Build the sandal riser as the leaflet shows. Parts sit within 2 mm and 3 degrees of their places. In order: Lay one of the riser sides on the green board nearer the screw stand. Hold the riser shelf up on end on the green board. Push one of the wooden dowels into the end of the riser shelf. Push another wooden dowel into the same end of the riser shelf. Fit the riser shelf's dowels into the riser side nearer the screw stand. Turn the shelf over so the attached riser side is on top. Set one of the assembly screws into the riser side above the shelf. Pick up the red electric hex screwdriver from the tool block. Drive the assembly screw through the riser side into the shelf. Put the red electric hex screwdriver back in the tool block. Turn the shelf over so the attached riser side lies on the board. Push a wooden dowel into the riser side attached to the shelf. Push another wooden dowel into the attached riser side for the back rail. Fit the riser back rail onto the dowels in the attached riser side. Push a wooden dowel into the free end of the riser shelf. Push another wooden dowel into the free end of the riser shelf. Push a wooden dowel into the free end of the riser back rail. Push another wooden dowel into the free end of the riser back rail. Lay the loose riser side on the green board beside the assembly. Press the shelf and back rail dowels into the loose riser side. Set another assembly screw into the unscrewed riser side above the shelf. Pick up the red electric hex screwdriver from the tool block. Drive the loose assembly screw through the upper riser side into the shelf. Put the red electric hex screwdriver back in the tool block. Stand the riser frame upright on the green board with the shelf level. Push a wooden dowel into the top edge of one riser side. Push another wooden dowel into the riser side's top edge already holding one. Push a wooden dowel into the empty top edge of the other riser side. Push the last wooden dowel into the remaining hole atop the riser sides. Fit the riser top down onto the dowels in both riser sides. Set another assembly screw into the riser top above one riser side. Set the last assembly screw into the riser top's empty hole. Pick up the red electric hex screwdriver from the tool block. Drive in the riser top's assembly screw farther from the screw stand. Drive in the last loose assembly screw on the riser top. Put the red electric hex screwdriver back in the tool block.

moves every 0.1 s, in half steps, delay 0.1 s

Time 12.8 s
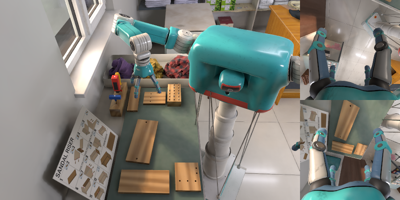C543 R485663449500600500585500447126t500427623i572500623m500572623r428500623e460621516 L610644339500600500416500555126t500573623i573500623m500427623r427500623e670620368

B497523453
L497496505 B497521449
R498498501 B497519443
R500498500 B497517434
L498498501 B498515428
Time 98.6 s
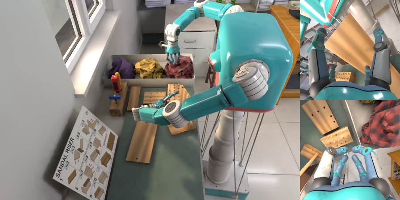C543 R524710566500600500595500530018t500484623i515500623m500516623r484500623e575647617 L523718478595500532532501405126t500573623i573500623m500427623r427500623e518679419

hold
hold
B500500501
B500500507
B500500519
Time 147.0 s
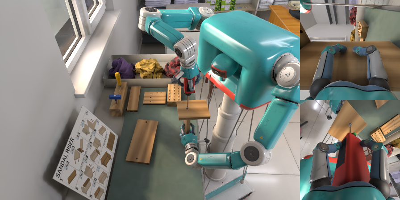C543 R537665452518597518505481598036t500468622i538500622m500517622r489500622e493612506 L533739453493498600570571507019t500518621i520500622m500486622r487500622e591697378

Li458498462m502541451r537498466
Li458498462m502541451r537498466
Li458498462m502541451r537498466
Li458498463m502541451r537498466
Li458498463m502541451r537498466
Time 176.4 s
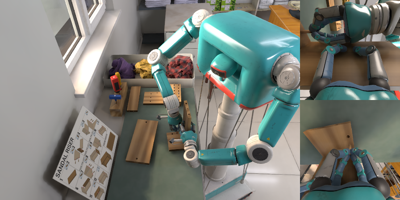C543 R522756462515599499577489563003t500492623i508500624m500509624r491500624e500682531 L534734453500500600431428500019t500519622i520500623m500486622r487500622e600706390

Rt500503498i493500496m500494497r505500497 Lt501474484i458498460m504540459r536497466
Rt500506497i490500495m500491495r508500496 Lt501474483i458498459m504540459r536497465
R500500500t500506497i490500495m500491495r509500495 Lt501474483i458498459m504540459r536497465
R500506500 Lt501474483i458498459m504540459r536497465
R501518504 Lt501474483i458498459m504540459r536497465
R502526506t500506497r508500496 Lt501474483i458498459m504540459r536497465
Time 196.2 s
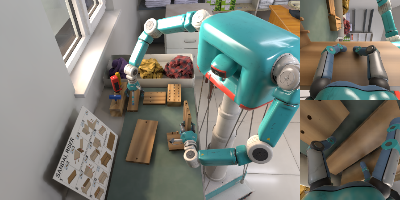C543 R457761544500600500400500506086t500450623i596500609m500550623r404500609e496657578 L534734453500500600431428500019t500519622i520500622m500486622r487500622e601706389

Lt502474483i458498457m506539464r536497466
R500498500 Lt502474483i458498457m506539464r536497466
R498502501 Lt502474483i458498457m506539465r536497467
R497508500 Lt502474483i458498457m506539465r536497467
R497514500 Lt502474483i458498457m506539465r536497467
R499516498 Lt502474483i458498457m506539465r536497467
R500516500 Lt502474483i458498457m506539465r536497467
R500512500 Lt502474483i458498457m506539465r536497466
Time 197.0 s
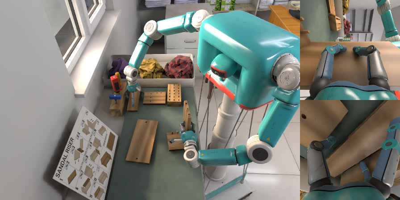C543 R456764544500600500400500506086t500450623i596500609m500550623r404500609e496660577 L534734453500500600431428500019t500519622i520500622m500486622r487500622e600706389

R500508500 Lt502474483i458498457m506539465r536497466
R502504499 Lt502474483i458498457m506539465r536497466
Lt502474483i458498457m506539465r535497467
Lt502474483i458498457m506539465r535497466
Lt502474483i458498457m506539465r535497466
R501498502 Lt502474483i458498457m506539465r535497467
Rt500507500m500494500 Lt502474483i458498457m506539465r536497467
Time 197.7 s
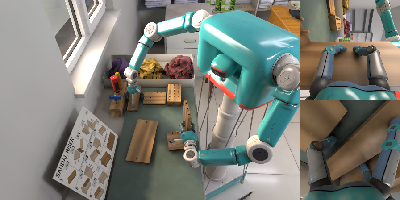C543 R456767543500600500400500506086t500450623i596500608m500550623r404500609e497662575 L534734453500500600431428500019t500518622i520500622m500486622r487500622e600706389

Rt500512500m500488500 Lt502474483i458498457m506539465r536497467
Lt502474483i458498457m506539465r536497467
Rt500501500m500497500 Lt502474483i458498457m506539465r535497467
Rt500508498i497500502m500482496r503500502 Lt502474483i458498457m506539465r535497467
Rt500521493i495500504m500465487r505500504 Lt502474483i458498457m506539465r535497467
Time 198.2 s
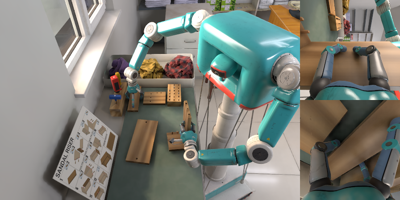C543 R456767544499600500400499506070t500459623i596500608m500543624r404500609e497662575 L534734453500500600431428500019t500518622i520500622m500486622r487500622e601706389

Rt500534485i495500504m500451474r505500504 Lt502474483i458498457m506539465r535497467
Ri495500504m500454476r505500504 Lt502474483i458498457m506539465r535497467
Rt500538482m500451471r505500504 Lt502474483i458498457m506539465r535497467
Rt500537483m500452472 Lt502474483i458498457m506539465r535497467
Rt500536484i495500504m500452473r505500504 Lt502474483i458498457m506539465r535497467
Rt500535484m500453474 Lt502474483i458498457m506539465r535497467
Lt502474483i458498457m506539465r535497467
R501494502t500534485m500454475 Lt502474483i458498457m506539465r535497467
R503486500m500454476e497486503 Lt502474483i458498457m506539465r535497467
R506472501r505500504e494474508 Lt502474483i458498457m506539465r535497467
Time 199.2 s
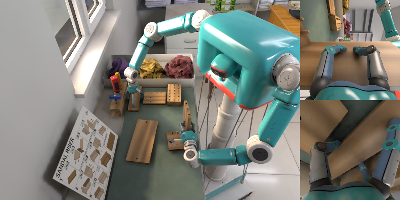C543 R456766544500600500400500506063t500462622i595500609m500539622r407500611e497662576 L534734453500500600431428500019t500518622i520500622m500486622r487500622e601706389

R510456497500502497500 Lt502474483i458498457m506539465r535497467
R516446495501506494500 Lt502474483i458498457m506539465r535497467
R520438486500514487500 Lt502474483i458498457m506539465r535497467
R525440477499524477500 Lt502474483i458498457m506539465r535497467
R528442464500532469500 Lt502474483i458498457m506539465r535497467
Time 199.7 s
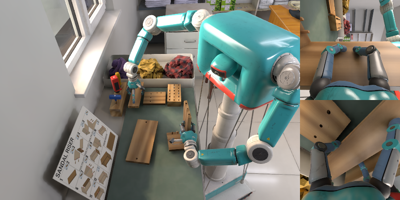C543 R460754542507600500401507513063t500462622i595500609m500539623r407500611e496653579 L534734453500500600431428500019t500518622i520500622m500486622r487500622e600706390

R531446459500538462500 Lt502474483i458498457m506539465r535497467
R531448456498542460500 Lt502474483i458498456m506539465r535497466
R531452456498544460500 Lt502474483i458498456m506539465r535497466
R530452455498542460500 Lt502474483i458498456m506539465r535497466
R532452453498542460500 Lt502474483i458498457m506539465r535497467
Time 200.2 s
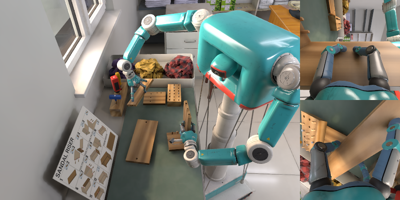C543 R470741530539591490421539547063t500462622i595500609m500539623r407500611e493650576 L534734453500500600431428500019t500518622i520500622m500486622r487500622e600706390

R532454453498542460500 Lt502474483i458498457m506539465r535497467
R533458452499542457500 Lt502474483i458498456m506539465r535497466
R533460452497542458500 Lt502474483i458498456m506539465r535497466
R534460449498542460500 Lt502474483i458498456m506539465r535497466
R535462448498542460500 Lt502474484i458498457m506539466r535497467
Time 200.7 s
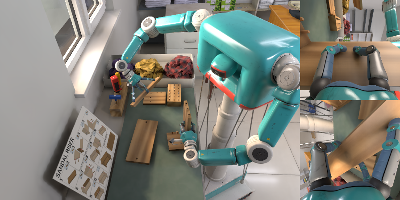C543 R479729516563571468464563569063t500462622i595500609m500539623r407500611e493653573 L534734453500500600431428500019t500518622i520500622m500486622r487500622e601706390

R538464448497540458500 Lt502474484i458498457m506539466r535497467
R537466447497540458500 Lt502474483i458498456m506539465r535497466
R538468446497542458500e511514514 Lt502474483i458498457m506539465r535497467
R537470444497542458500e513512515 Lt502474483i458498457m506539465r535497467
R540474444497540458500e514516517 Lt502474483i458498457m506539465r535497467
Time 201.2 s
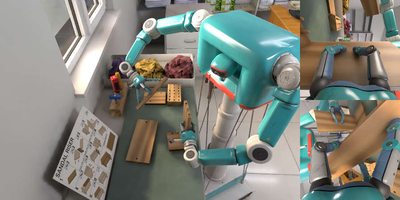C543 R489719501568543441518568571063t500462622i595500609m500539623r407500611e495656576 L534734453500500600431428500019t500518622i519500622m500486622r487500622e600706390

R541478443497540458500e517522517 Lt502474483i458498457m506539465r535497467
R543482442497540458500 Lt502474483i458498457m506539465r535497467
R544486440497540458500 Lt502474483i458498457m506539465r535497467
R546490439499540457500 Lt502474483i458498457m506539465r535497467
R546496439499540457500 Lt502474483i458498457m507539465r535497467
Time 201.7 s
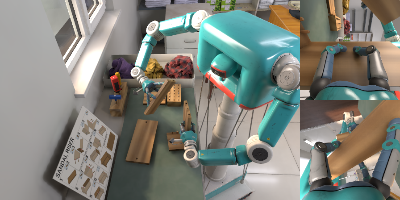C543 R499715484553517417567552553063t500462622i595500609m500539623r407500611e500663580 L534734453500500600431428500019t500518622i519500622m500486622r487500622e600706390

R547502441499540457500 Lt502474483i458498457m507539465r535497467
R551510443499540457500 Lt502474483i458498457m507539465r535497467
R551518445499538457500 Lt502474483i458498457m507539465r535497467
R549528450500536459500 Lt502474483i458498457m507539465r535497467
R544534459501532463500 Lt502474483i458498457m507539465r535497467
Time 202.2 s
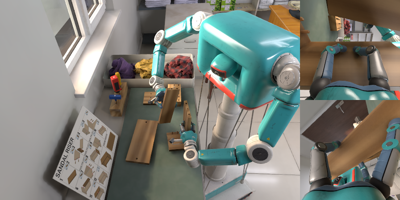C543 R511717468523501403596518523063t500462622i595500609m500539623r407500611e511679582 L534734453500500600431428500019t500518622i519500622m500486622r487500622e600706390

R534538472501524473500 Lt502474483i458498456m507539465r535497466
R522536482500516484500 Lt502474483i458498456m507539465r535497466
R509526492499508493500 Lt502474483i458498457m507539465r535497467
R504514499 Lt502474483i458498457m507539465r535497467
R504506499 Lt502474483i458498456m507539465r535497467
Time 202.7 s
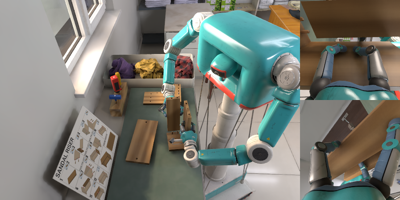C543 R517726463507498400600500507063t500462622i595500609m500539623r407500611e525693579 L534734453500500600431428500019t500518622i519500622m500486622r486500622e600706390

Lt502475483i458498456m507539465r535497467
Rt500533486r505500504 Lt502475483i458498456m507539465r535497467
Lt502475483i458498456m507539465r535497467
Lt502475484i458498457m507539465r535497467
R506500501 Lt502475484i458498457m507539465r535497467
R506506501500500503500 Lt502475484i458498457m507539465r535497467
R506510501499500506500e501504494 Lt502475484i458498457m507539465r535497467
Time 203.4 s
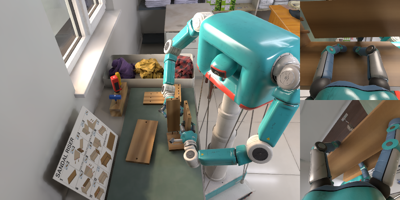C543 R517728463507498400600500507063t500462622i595500609m500538623r407500611e526694579 L534734453500500600431428500019t500518621i519500622m500486622r486500622e600706390

R506514501 Lt502475484i458498457m507539465r535497467
R506514501 Lt502475484i458498457m507539466r535497467
R507512499 Lt502475484i458498457m507539466r535497467
R507508499 Lt502475484i458498457m507539465r535497467
R506504501 Lt502475484i458498457m507539465r535497467
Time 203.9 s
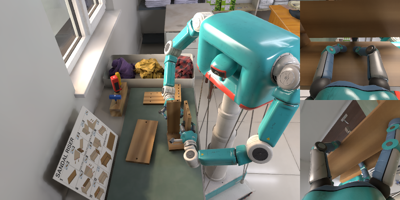C543 R517731463507498400600501507063t500462622i595500609m500538623r407500611e526695578 L534734453500500600431428500019t500518621i519500622m500486622r486500622e600706390

Lt502475484i458498457m507539465r535497467
Lt502475484i458498457m507539465r535497467
Lt502475484i458498457m507539465r535497467
Lt502475484i458498456m507539465r535497467
R504504499 Lt502475484i458498456m507539465r535497467
R506506501 Lt502475484i458498456m507539465r535497467
R506506501 Lt502475484i458498456m507539465r535497467
R506508501 Lt502475484i458498456m507539465r535497467
R506510501 Lt502475484i458498456m507539465r535497467
R506512501 Lt502475484i458498456m507539465r535497467
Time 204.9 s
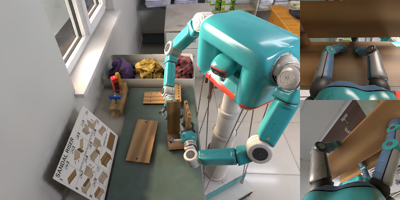C543 R517732463507498400600501507063t500462622i595500609m500538623r407500611e526695577 L534734453500500600431428500019t500518621i519500622m500486622r486500622e600706390

Lt502475484i458498456m507539465r535497467
Lt502475484i458498456m507539465r535497467
Lt502475484i458498456m507539465r535497467
Lt502475484i458498456m507539465r535497467
Lt502475484i458498456m507539465r535497467
Rt500521493i497500503m500470489r503500502 Lt502475484i458498456m507539465r535497467
R506508501t500504499i499500500m500494499r501500500 Lt502475484i458498456m507539465r535497467
R504504502t500499500i499500500m500501500r499500500 Lt502475484i458498456m507539465r535497467
R504502505498500501500t500498500i500500499m500503500r501500501 Lt502475484i458497456m507539465r535497467
R502498512t500498500i500500501m500504500r499500499 Lt502475484i458497456m507539465r535497467
